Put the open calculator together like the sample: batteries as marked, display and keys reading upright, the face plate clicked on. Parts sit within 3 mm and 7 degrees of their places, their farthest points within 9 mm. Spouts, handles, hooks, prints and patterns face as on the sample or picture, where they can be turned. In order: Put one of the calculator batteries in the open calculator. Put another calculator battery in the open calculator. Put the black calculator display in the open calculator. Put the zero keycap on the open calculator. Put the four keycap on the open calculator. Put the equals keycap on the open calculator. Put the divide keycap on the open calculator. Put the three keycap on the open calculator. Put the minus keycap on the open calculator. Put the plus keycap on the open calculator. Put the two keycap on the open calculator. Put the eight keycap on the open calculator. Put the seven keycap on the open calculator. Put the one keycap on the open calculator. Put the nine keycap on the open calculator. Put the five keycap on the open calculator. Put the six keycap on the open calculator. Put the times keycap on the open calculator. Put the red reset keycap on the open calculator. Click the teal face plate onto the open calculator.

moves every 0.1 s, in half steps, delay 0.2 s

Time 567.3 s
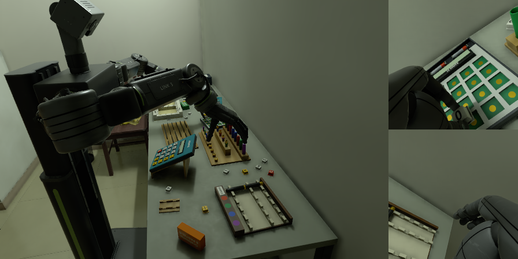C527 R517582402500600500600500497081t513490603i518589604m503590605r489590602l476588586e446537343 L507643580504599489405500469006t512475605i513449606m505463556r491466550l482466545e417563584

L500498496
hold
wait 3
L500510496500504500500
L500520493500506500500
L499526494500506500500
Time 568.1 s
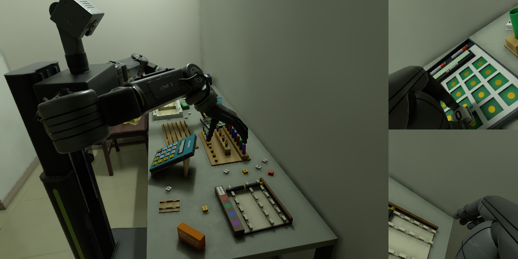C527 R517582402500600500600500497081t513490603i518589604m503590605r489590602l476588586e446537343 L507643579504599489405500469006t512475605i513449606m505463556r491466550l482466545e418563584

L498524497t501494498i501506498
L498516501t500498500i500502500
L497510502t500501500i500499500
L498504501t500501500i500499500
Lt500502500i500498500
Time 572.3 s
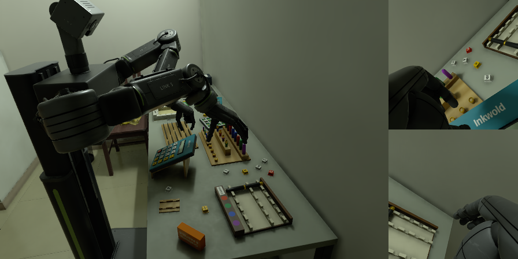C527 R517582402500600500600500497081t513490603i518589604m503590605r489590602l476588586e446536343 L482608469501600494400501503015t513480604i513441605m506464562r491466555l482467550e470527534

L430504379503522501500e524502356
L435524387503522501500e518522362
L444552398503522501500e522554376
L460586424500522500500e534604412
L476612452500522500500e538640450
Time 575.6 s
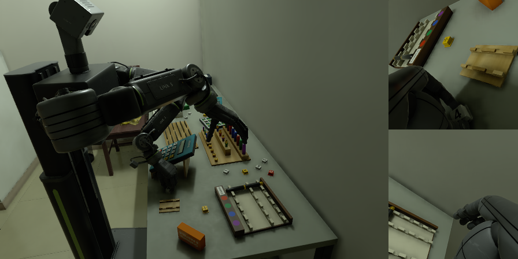C527 R517582402500600500600500497081t513490603i518589604m503590605r489590602l476588586e446536343 L465651434500600500409500542006t513474605i513446606m506464562r491466555l482467550e481572499

L499482503500498500500t500493498i501507498
L498452504500496500500m500500497l501500498e507462503
L499416505500494500500m500500497r500500498l500500498e509422499
L500386507498490501500r500500498e505374492
L502368511498488501500m500500498r500500498l500499499e492338486
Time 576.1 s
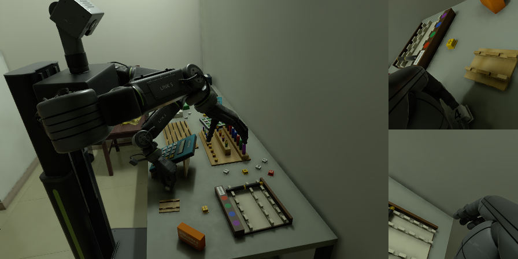C527 R517582402500600500600500497081t513490603i518589604m503590605r489590602l476588586e446536343 L465645434500600500408500540005t513474604i513447605m506464558r492466552l482467547e482566499

L503358512498488501500e473316490
L507362524498488501500e456312508
L516372542498486501500t501494499m500499499r500499499l500499499e447330541
L531396568498486501500e453374581
L547432595498486501500e465428618
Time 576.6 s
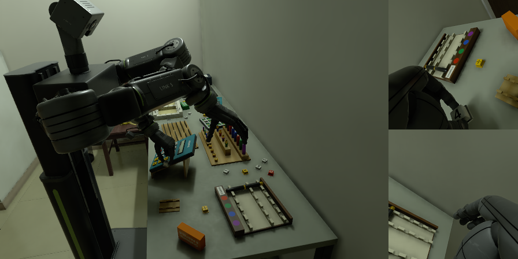C527 R517582402500600500600500497081t513490603i518589604m503590605r489590602l476588586e446536343 L467617438500600498405500532006t513474604i513447605m506463556r492466550l482466546e476530500

L558464614498486501500e473468639
L565486624498486501500e474502653
L567496625500486500500e468516654
L566500626500486500500
L566498626500486500500e447546654
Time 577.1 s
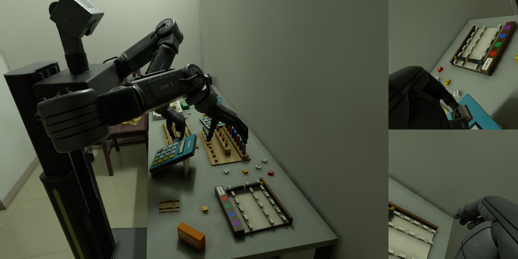C527 R517582402500600500600500497081t513490603i518589604m503590605r489590602l476588586e446536343 L479608460499600496402500522006t513474605i513447605m506463556r492465550l482466545e470522529

L566498626499486498500e438572658
L567500628499486498500e428592652
L567502628500484500500e419594634
L567500628500484500500e416578606
L566500626500486500500e417562584
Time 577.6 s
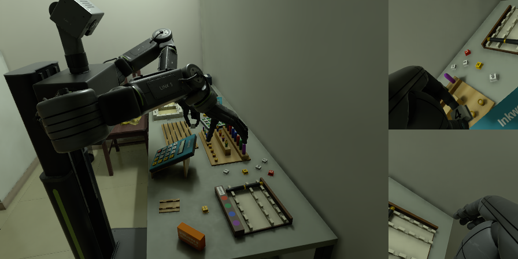C527 R517582402500600500600500497081t513490603i518589604m503590605r489590602l476588586e446536343 L495608490499600495401500511006t513474605i513447605m506463556r492465550l482466545e456537562

L567498625499486498500e421552568
L567498625499486498500e431550552
L566498626499486498500e444538535
L566500626499486498500
L566500623499486498500
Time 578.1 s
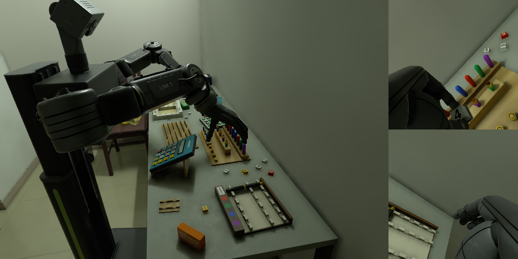C527 R517582402500600500600500497081t513490603i518589604m503590605r489590602l476588586e446536343 L509608514500600494400500502006t513474605i513447605m506463556r492465550l482466545e440549576

L566498623499486498500
L560504625499486498500
L548516627499486498500
L529534627499486498500
L509552625499486498500
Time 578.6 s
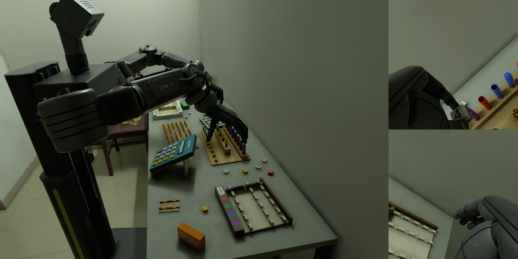C527 R517582402500600500600500497081t513490603i518589604m503590605r489590602l476588586e446536343 L522609540500600492400500492006t513474605i513447605m506463556r492465550l482466545e434552579

L493566621499486498500
L483574617500486500500
L480576614500486500500
L478576615499486498500
L478576611499486498500
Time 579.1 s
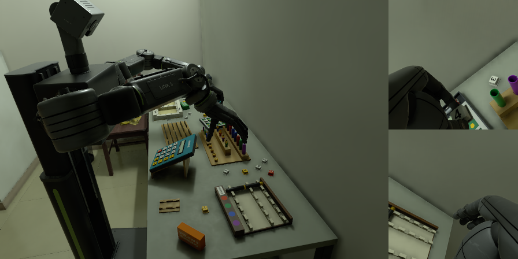C527 R517582402500600500600500497081t513490603i518589604m503590605r489590602l476588586e446536343 L522625569501600490402500481006t513474605i513447605m506463556r492465550l482466545e428558582

L478574608499484498500
L479570594500484500500
L486566574499486498500
L489550548499488498500
L495528524
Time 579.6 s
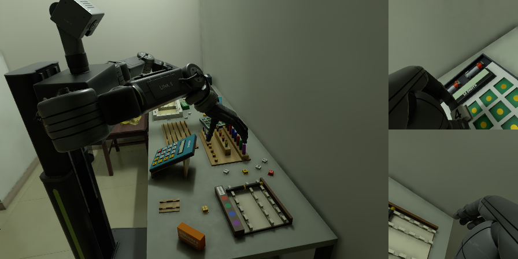C527 R517582403500600500600500497081t513490603i518589604m503590605r489590602l476588586e446536343 L518639588503599489404500472006t513474605i513447605m506463556r492465550l482466545e428562582

hold
hold
hold
hold
hold
L498498497t501493498i500506499
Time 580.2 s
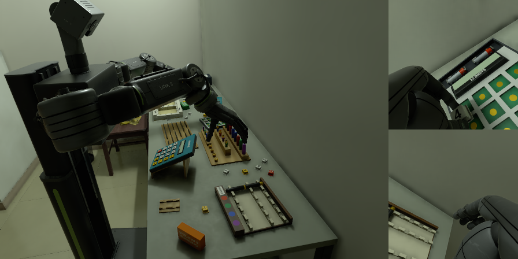C527 R517582402500600500600500497081t513490603i518589604m503590605r489590602l476588586e446536343 L518643591504599489405500469006t513474605i513447605m506463556r492465550l482466545e429563581

L499496494
hold
hold
hold
L491510496500504500500
L487520494502506499500
